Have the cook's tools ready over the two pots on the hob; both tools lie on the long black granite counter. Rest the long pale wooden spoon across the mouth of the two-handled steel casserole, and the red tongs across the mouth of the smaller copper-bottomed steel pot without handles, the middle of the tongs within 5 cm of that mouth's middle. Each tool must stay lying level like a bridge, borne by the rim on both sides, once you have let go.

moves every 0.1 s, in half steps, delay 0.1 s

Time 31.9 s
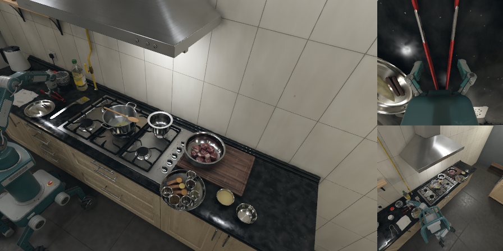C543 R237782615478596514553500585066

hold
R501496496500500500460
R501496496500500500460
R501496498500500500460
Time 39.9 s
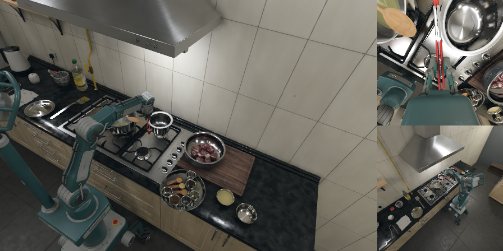C543 R453731506493597525597501523011

hold
hold
hold
hold
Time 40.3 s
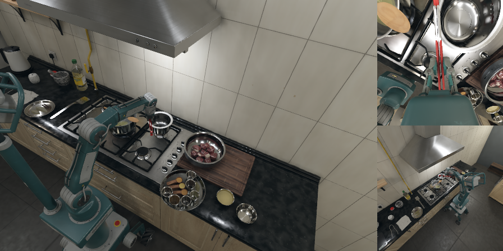C543 R455731505494597525597501523011

hold
hold
hold
hold
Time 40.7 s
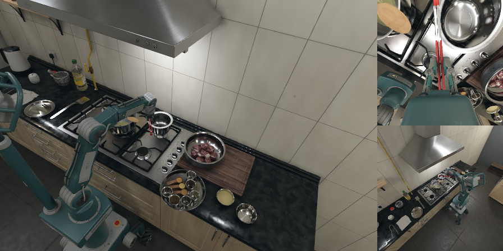C543 R455731505494597525597501523011

R510500514500516500500
R521504531501532498500
R526506536501536498500
R526504536500536500500
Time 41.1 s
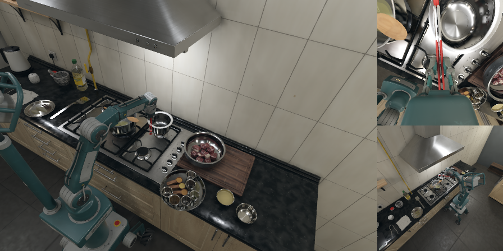C543 R458732509498597526600500508011

R526506536500538500500
R523508538503538499500
R524508536503536499500
R524508536500536500500
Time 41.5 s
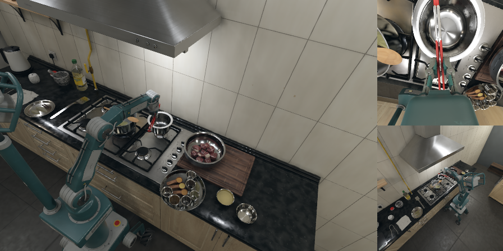C543 R464734518505597526598500480011

R522510533500536500500
R522514533500536500500
R522522533500530500500
R519528530501522498500
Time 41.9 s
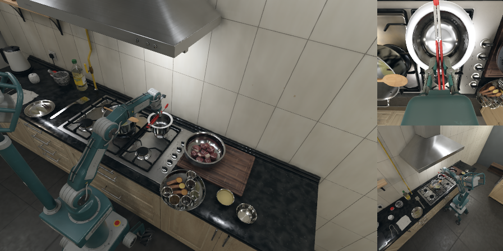C543 R469738526511597522589500454011

R512532519503512499500
R506530508
R504518501
R501504498500500500500
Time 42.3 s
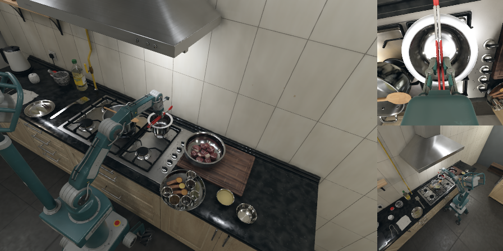C543 R471745530514597522585500448011

hold
hold
hold
R499500497
R498504499
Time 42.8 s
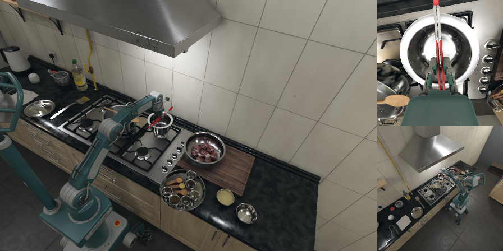C543 R471745530514597522585500448011

R500508500
R501508498
R501508498
R499506497
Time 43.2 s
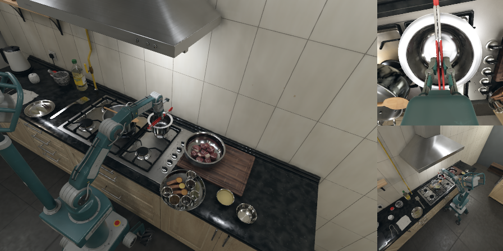C543 R471748530514597522585500448011

R501496498
hold
hold
R499496497
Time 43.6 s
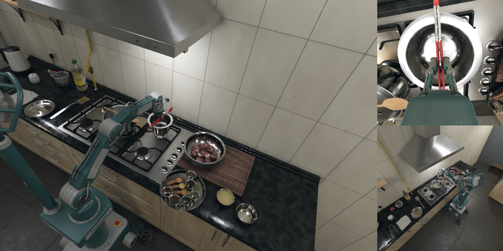C543 R471748530514597522585500448011

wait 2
R499498497500500500540
R499498497500500500540
R499496497500500500540
R501496498500500500540
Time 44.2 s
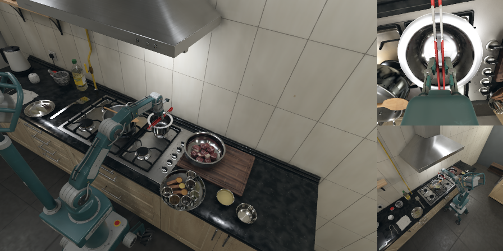C543 R471748530514597522585500448030

R501496498500500500528
hold
R499494496
R499476496
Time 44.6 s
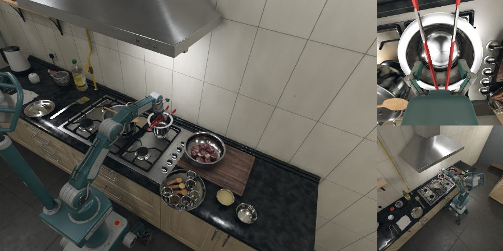C543 R471748530514597522585500447066

R499456496
R495436490
R488422479
R476424460
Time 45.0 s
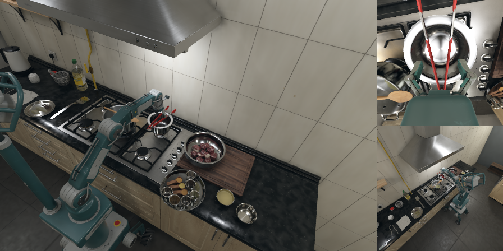C543 R470738529514597522585500447066

R465436442500500500503
R459448433
R459456433500500500504
R464464443
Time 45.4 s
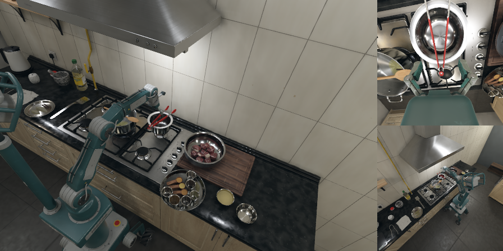C543 R463725517514596522585500447070

R470468452
R483480469
hold
hold
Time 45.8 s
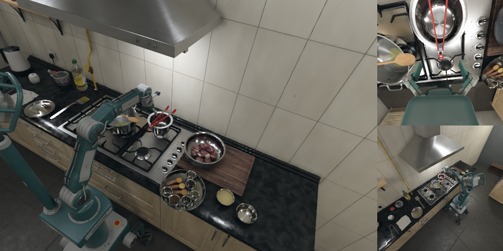C543 R458720509514596522585500447070

hold
R499496497
hold
hold
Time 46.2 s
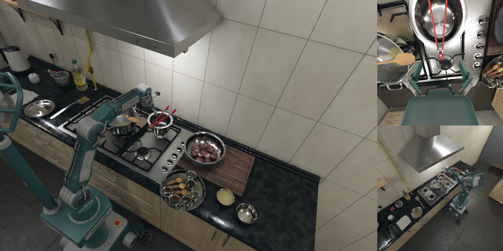C543 R458720509514597522585500447070

hold
hold
hold
hold
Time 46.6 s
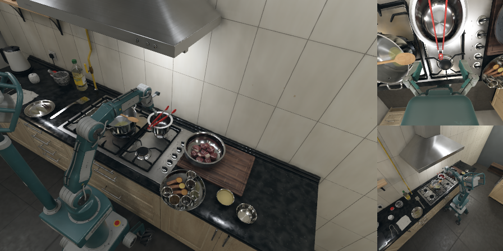C543 R458720509514597522585500447070

hold
